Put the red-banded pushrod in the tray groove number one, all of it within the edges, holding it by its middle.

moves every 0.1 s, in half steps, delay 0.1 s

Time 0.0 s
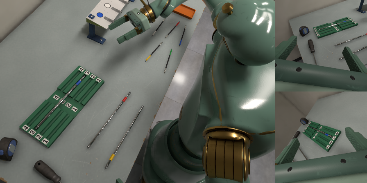C560 R496665404417536457471539587110e593656478 L494659265438536570578532553110e583686224

hold
R501502492502498500500
R502504482504496500500
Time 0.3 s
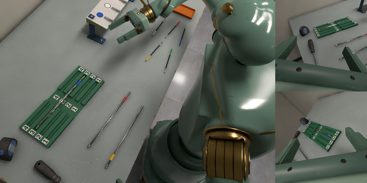C560 R496665404417536457471539588110e593656478 L494659265438536570578532553110e583686224

R502508466508492497500
R500514448512486497494 L502498500
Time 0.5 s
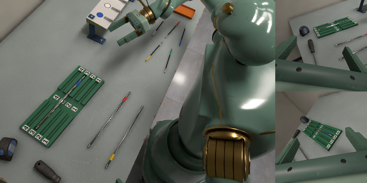C560 R496666401418537456469537588110e592657477 L494660265438536570578532553110e583686224

R500520430515480494500
R503524417521476494487
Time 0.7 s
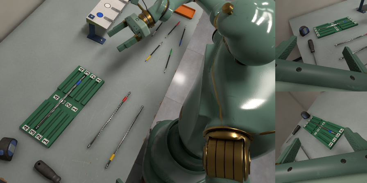C560 R496668395422541453465533587104e586660476 L494659265438536570578532553110e583686224

R504526411523472493500
R507526413523472491486
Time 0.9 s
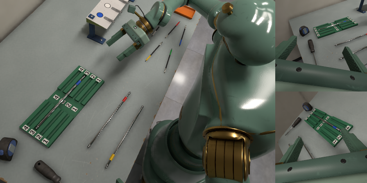C560 R497671385428547449457527586091e577663472 L494659265438536570578532553110e583686224

R505528419523472491500
R506528423523472491485
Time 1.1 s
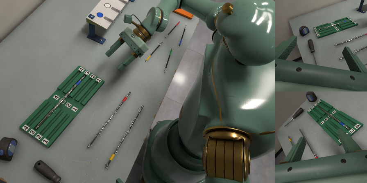C560 R497674375435554446448521583077e567665468 L494659265438536570578532553110e583686224

R506528423523472493500
R506530423525472493485
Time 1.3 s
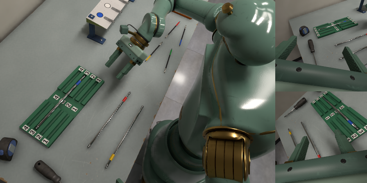C560 R497677367443561445440515579062e559665462 L494659265438536570578532553110e583686224

R506532423525472491500
R504534425523472491489
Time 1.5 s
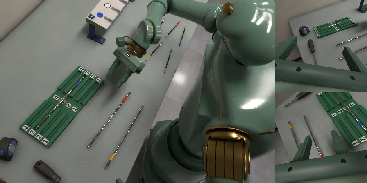C560 R498681358450567446432509573047e550664456 L494659265438536570578532553110e583686224

R504536429521474494500e444498430
R505538435519478494494
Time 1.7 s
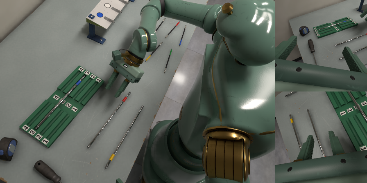C560 R498685350458574447425505566036e542663448 L494659265438536570578532553110e583686224

R504538445515480494500
R503538457514484496500
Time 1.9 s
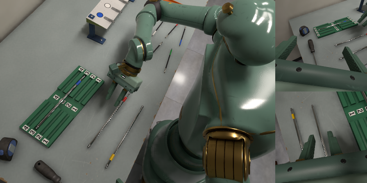C560 R499690343464578449420502560030e537663440 L494659265438536570578532553110e583686224

R503534472510488497500
R504528485506492497500
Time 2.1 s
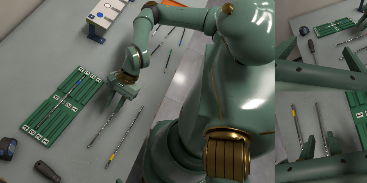C560 R499694338468581451417500555030e534663435 L494659265438536570578532553110e583686224

R504518496504496500500
R502508500502498500500
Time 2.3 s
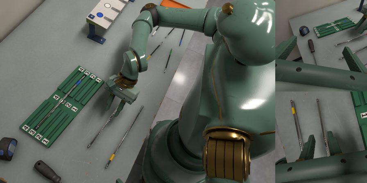C560 R499697337470583452415500553030e533664433 L494659265438536570578532553110e583686224

R500500500
hold
